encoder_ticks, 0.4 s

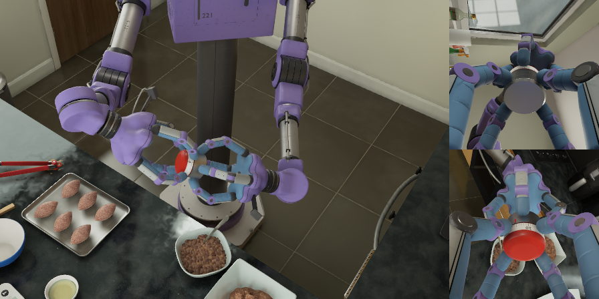R joints 56 20 71 126 -139 93, 724 -229 314, 17 80 -58, 96 -26 -8, 56, tips 0 -38 178, 38 -1 178, 0 38 178, -38 -1 178. L joints 55 -16 30 -103 97 -75, 726 -189 294, -4 -91 42, 80 22 55, 55, tips 0 38 178, 37 0 177, 0 -37 177, -38 0 177. Camera 1523 -326 1213, -67 16 -73, 19 98 4
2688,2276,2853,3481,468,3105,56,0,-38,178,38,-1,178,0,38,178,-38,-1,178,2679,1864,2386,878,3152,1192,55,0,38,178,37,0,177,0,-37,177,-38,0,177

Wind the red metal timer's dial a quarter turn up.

2695,2274,2845,3486,456,3130,41,0,-24,172,18,0,169,-1,19,170,-18,0,169,2676,1865,2392,876,3152,1194,51,0,39,178,39,1,177,0,-38,177,-39,0,177
